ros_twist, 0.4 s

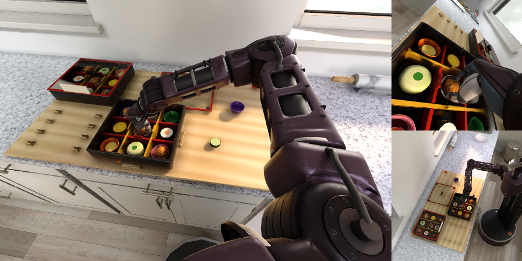R 528 -81 965, 0 -1 -100, 88 48 0, 20, tips 13 17 105, 12 61 105, 6 38 54, -8 36 48, -18 35 44. Base. Camera 116 -42 1420, 53 -32 -79, -52 -85 0

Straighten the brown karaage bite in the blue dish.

twist: {linear: {x: -0.002, y: 0.000, z: 0.005}, angular: {x: 0.00, y: 0.00, z: 0.00}}
gripper: {position: 0.020}
thumb: {thumb_x: 0.000, thumb_y: 0.000, thumb_z: 0.000}
index: {index_x: 0.000, index_y: 0.000, index_z: 0.000}
middle: {middle_x: 0.000, middle_y: -0.003, middle_z: 0.017}
ring: {ring_x: 0.000, ring_y: -0.003, ring_z: 0.006}
little: {little_x: 0.000, little_y: -0.005, little_z: 0.012}
cmd_vel: {linear: {x: 0.000, y: 0.000}, angular: {z: 0.000}}
